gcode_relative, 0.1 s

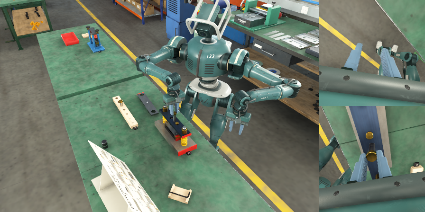R 473 19 191, 0 3 -100, 87 -49 -1, 21. L 400 350 150, 0 0 -100, 3 -100 0, 40. Base. Camera 1413 578 1067, -65 -46 -61, -55 83 -4

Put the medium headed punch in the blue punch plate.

T1 G91 G1 X0.2 Y0.3 Z-7.4 A-0.2 B0.4 C0.0 S0.0
